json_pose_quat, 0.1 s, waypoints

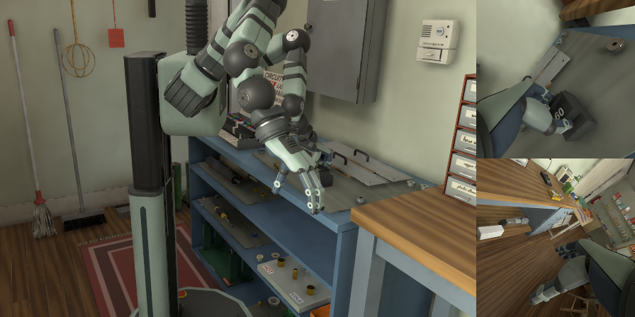R 343 -538 247, 0 0 -100, 77 -64 0, 81, tips 13 -10 103, 18 89 104, 3 90 105, -11 90 102. L 450 92 61, 0 0 -100, -85 -53 0, 24, tips 12 -12 105, 12 -62 105, 6 -37 56, -8 -34 51. Base. Camera 307 -1235 566, -10 94 -33, 99 11 1
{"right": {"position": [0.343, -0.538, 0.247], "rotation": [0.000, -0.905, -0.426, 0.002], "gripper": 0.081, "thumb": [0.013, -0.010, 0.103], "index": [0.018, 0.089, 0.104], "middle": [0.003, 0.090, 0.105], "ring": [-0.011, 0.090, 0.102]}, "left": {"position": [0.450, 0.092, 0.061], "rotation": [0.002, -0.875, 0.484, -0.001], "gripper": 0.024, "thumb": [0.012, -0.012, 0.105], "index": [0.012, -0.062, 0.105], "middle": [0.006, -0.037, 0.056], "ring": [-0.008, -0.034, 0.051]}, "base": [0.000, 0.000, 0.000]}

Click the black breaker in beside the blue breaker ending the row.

{"right": {"rotation": [0.000, -0.903, -0.429, 0.002]}, "left": {"position": [0.450, 0.092, 0.081], "rotation": [0.001, -0.875, 0.484, -0.001], "gripper": 0.010, "thumb": [0.017, -0.055, 0.088], "index": [0.019, -0.024, 0.087], "middle": [0.006, -0.037, 0.054], "ring": [-0.008, -0.035, 0.048]}, "base": [0.000, 0.000, -0.001]}
